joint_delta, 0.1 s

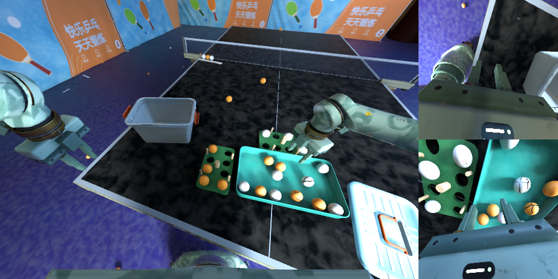R joints 84 63 -85 105 -131 98 83, 477 -338 849, 1 -1 -100, -94 -33 -1, 51. L joints 94 80 -79 129 131 -116 -15, 380 348 959, 0 0 -100, 97 -22 0, 30. Torso joints 269. Base. Head 0 50. Camera 172 0 1299, 64 0 -77, 0 -100 0

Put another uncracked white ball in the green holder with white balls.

R482493497591469507571500 L500500500500500500499500 B500500500
